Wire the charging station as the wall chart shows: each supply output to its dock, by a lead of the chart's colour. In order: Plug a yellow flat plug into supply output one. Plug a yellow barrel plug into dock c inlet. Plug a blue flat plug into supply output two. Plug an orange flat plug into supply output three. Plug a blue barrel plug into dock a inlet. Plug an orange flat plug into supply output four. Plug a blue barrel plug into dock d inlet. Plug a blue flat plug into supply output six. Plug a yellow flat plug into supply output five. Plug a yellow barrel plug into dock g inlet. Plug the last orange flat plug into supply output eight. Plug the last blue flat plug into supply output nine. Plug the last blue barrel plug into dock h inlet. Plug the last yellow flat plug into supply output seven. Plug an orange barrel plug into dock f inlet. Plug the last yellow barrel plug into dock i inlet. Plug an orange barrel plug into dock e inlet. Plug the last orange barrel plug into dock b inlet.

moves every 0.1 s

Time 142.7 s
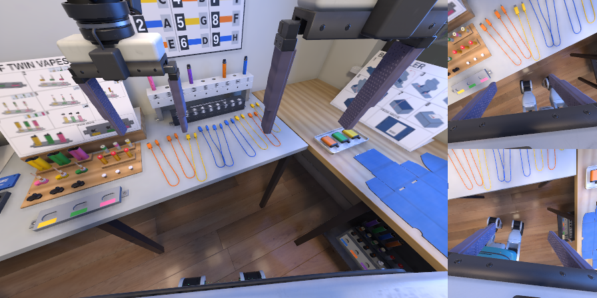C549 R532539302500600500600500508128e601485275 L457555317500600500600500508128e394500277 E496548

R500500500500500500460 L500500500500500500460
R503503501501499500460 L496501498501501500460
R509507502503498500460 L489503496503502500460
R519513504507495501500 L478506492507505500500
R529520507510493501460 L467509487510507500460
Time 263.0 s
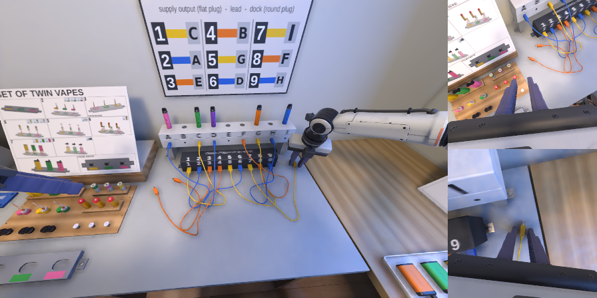C543 R575621362508597525596500472026e610528287 L411571300514588545596499472026e361536212 E496542

hold
hold
hold
hold
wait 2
R500495499
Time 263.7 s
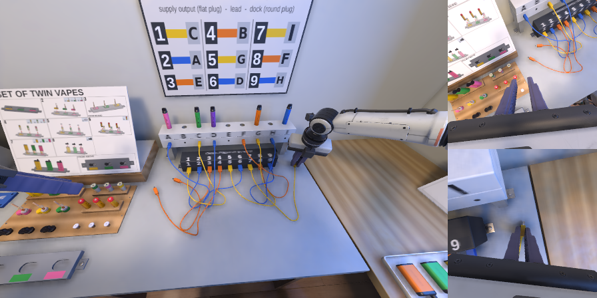C543 R575620362508597525596500472011e610528287 L411571300514588545596499472026e361536212 E496542

R499487499500499500500
R498476499500497500500
R496467498500495500500
R491460498499490500500
R486459500499486500500
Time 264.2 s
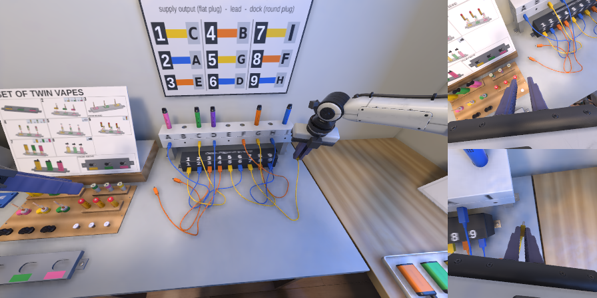C543 R572606361505597526598500481011e612524285 L411571300514588545596499472026e361536212 E496542

R481465505500485500500e495487502
R478474509500485500500e489489508
R482487513499488500500e487494510
R487498515500492500500
R493503512501496500500
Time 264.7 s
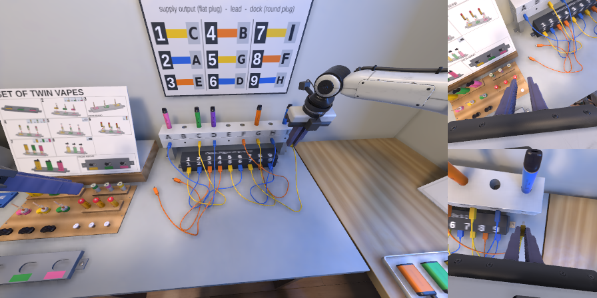C543 R563594366499597525600499505011e606519288 L411571300514588545596499472026e361536212 E496542

R498504507501498500500
R500502504
hold
hold
hold
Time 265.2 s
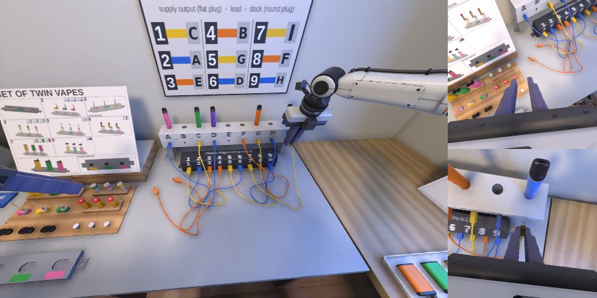C543 R562595368499597526600499507011e605520289 L411571300514588545596499472026e361536212 E496542

R500501503499500501500
R500501506
R499501508
R499500510
R499501512
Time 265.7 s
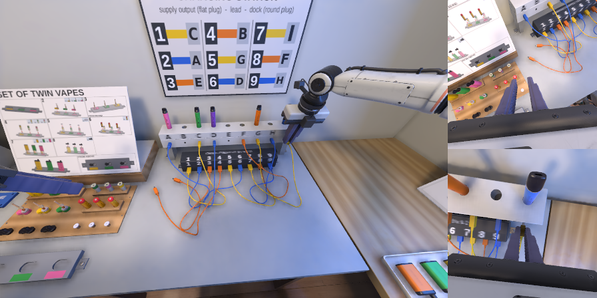C543 R562595372498597524600500507011e603521292 L411571300514588545596499472026e361536212 E496542

R499501514
R499501514
hold
R500501504
R500501499
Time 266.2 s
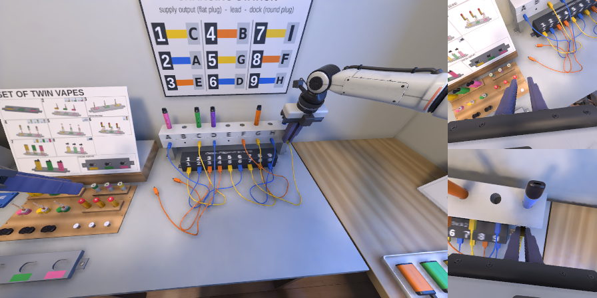C543 R562595373498597524600500507011e601521293 L411571300514588545596499472026e361536212 E496542

R500501498
hold
hold
R499501499499500500510 L504505504499495500497
L509511510498488501495
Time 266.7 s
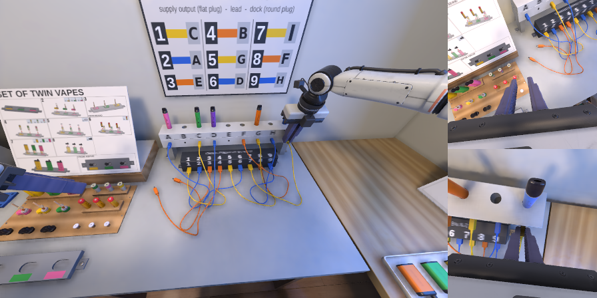C543 R562596373498597526600500507011e603521292 L412572301511589544597499477026e360536214 E496542

L516519517497479501500
L522527522496471500500e505482566
L526532526495466500500e514482582
R501500499 L528533527494463499500e526486587
R501496498 L529534527495462498500e536493581
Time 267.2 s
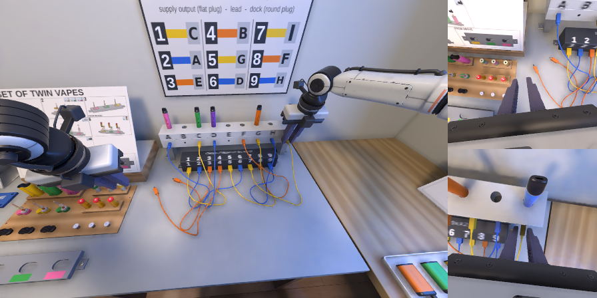C543 R562596372498597525600500507021e603521292 L426589314487593534593500537021e366527251 E496542

R501490495 L529534526495462497500
R502484486501498500500 L529534526496462497500
R504480477503496500505e521490480 L529533527496464496500
R507480465504494501500e530492470 L527529525497468496500
R508481456504493501500e536498461 L523524522499474496500
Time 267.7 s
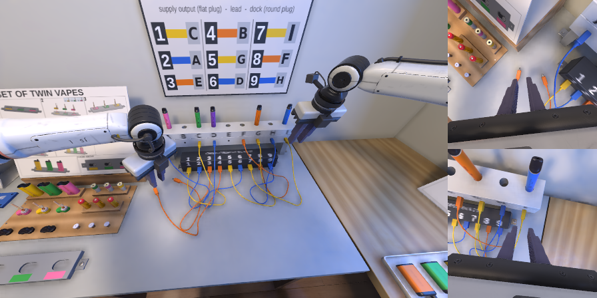C543 R564586359495595530599500514026e612518282 L441606329475596512550502586021e390532283 E496542

R509483451504492501500e535502457 L517516515500483497500
R509483450505492501500 L510508510500491498500
R509483450505491501500 L504502505501496498500
R510483450504491501500
R510483451504492502500 L500500500
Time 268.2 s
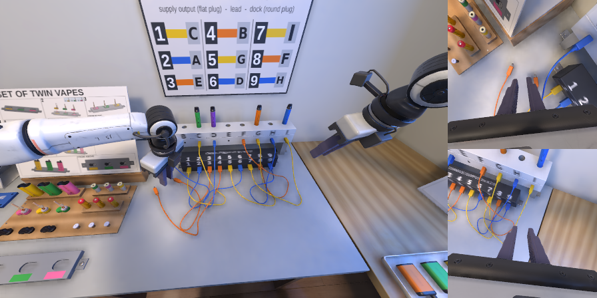C543 R570576332488591539596500530026e630524257 L445610332477597510539500592021e397535288 E496542

R509484451504492502500
R508487454503492501500
R507490461502494501500
R505494473501496501500
R503498483500497501500
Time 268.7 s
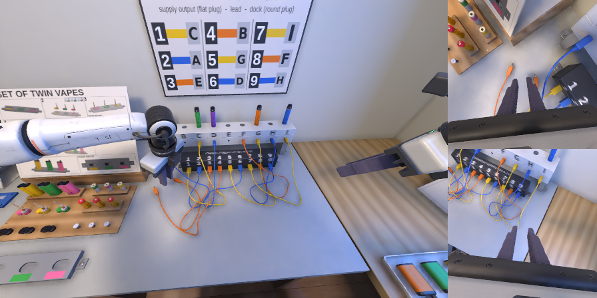C543 R573570312481588543592500540026e635537234 L445610332477597510539500592021e396535288 E496542

R502500492
hold
hold
hold
L501509502
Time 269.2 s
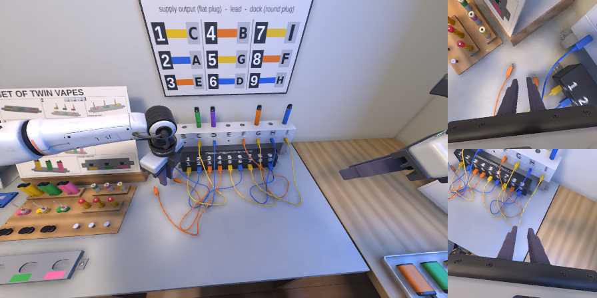C543 R574570310481588542591501541026e635539232 L445610333477597510539500592021e396535288 E496542

L503517505500501500500
L506518508
L510514511
L512508513
L512503514
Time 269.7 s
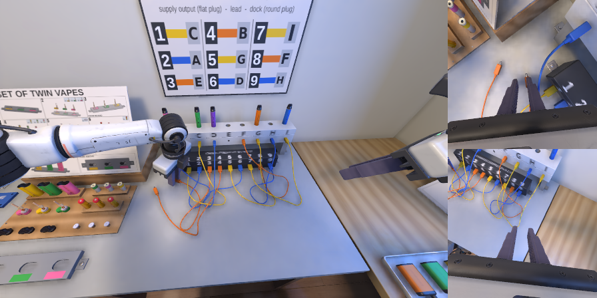C543 R574571310481588542591501540026e635539232 L449617338477597510539500592021e402539291 E496542

L508503510
L503505504
L500507501
L500507500
L500505500
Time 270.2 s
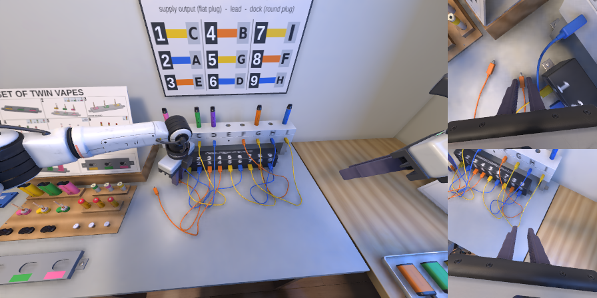C543 R574571310481588542591501541026e635539232 L451620340477597510540500592021e405541292 E496542

hold
hold
L500499500500500500479
L500500500
hold
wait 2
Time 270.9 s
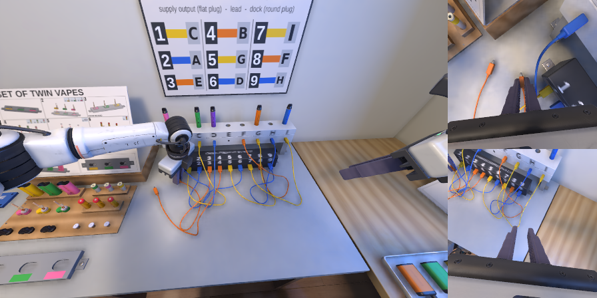C543 R574571310481588542591501541026e635539232 L451621340477597510540500592011e405541292 E496542

hold
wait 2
L498496496
L495492490500501500500
L493487479500503500500
L493484467499506500500
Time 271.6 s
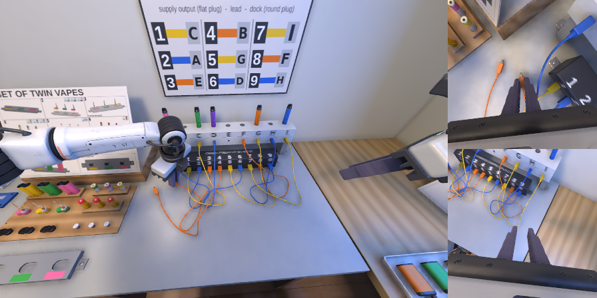C543 R574571310480588542591501541026e635539232 L449616333477597511543499590011e401539290 E496542

L496483458499509500500
L500484452499511501500
L509487450499512501500
L519490452499513500500
L529493459499513500500
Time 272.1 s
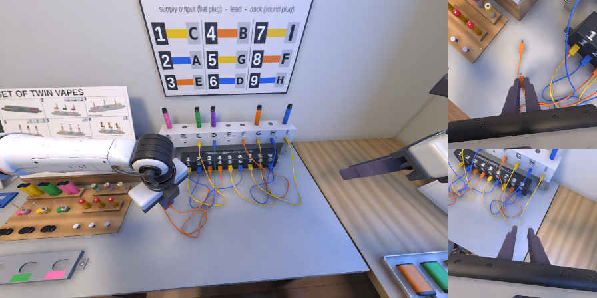C543 R574570310481588542591501541026e636539232 L456609306480597517564499577011e395535286 E496542

L537494467499513500500e529494517
L546495479499513500500e541495522
L551495490499513500500
L550495502499513500500
L547495514500513499500
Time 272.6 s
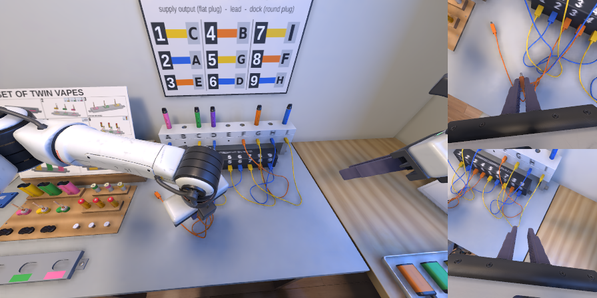C543 R574571310481588542591501540026e635539232 L482606303484597520581501559011e418533297 E496542

L544494526500513499500
L540494535500513499500
L534492541500513499500
L528489544501513499500
L520486548501513499500
